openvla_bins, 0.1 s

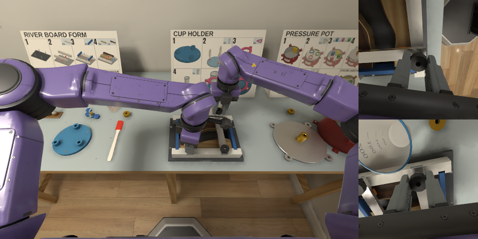R 159 -37 617, 0 63 78, 100 1 -1, 28. L 38 87 517, 0 62 78, -25 76 -60, 28. Base. Head 0 52. Camera 546, 0 -62 -78

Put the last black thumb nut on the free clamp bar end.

128 128 128 128 128 128 49 128 129 129 128 128 128 0 128 128 128 128 128
